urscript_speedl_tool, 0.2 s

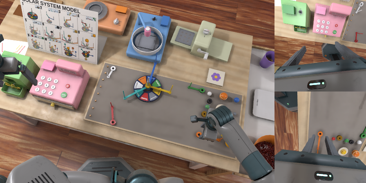R 299 1095 234, 0 100 0, 26 0 96, 44. L -494 873 390, 0 100 0, 100 0 4, 128. Base. Camera 1177, -1 93 37, 100 1 0

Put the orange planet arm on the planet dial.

speedl(in_tool([0.001, -0.003, 0.066, 0.00, 0.00, 0.00]), a=5) # right
rq_move(168) # right
speedl(in_tool([0.000, 0.000, 0.000, 0.00, 0.00, 0.00]), a=5) # left
rq_move(0) # left
set_base([0.000, 0.000, 0.00])
